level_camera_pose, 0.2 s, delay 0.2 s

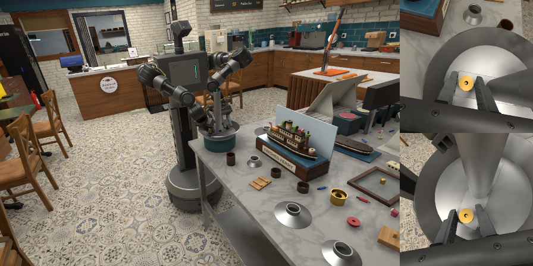R 12 557 1151, 31 79 53, 86 0 -51, 33. L 121 558 1199, 23 79 -57, -92 -1 -39, 32. Base. Camera 680, -4 44 89, 100 9 0
R503639538531579553586500449033 L530640550523579443408499461032 B500500500

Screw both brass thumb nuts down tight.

R503639538548579538562500421014 L530640550511579440402500482014
